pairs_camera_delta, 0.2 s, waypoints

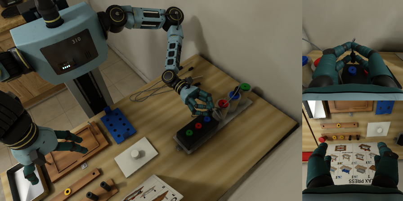R -242 151 487, 9 59 81, 82 -50 27, 112, tips 19 -66 131, 19 66 131, -19 66 131, -19 -66 131. L 225 35 735, 62 60 -51, -78 54 -31, 0, tips 18 1 129, 19 -7 131, -19 -10 129, -19 11 130. Base. Camera 776, -9 -59 -81

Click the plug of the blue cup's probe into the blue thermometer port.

R: position x=+0 y=+0 z=+0 | L: position x=+0 y=+2 z=+3 rotation rx=+0.8 ry=+1.2 rz=-1.0 grip=+1 thumb thumb_x=+0 thumb_y=-35 thumb_z=-34 index index_x=+0 index_y=+50 index_z=-63 middle middle_x=+0 middle_y=+48 middle_z=-54 ring ring_x=+0 ring_y=-49 ring_z=-55 | base forward=+0 left=+0 turn_left=+0.0
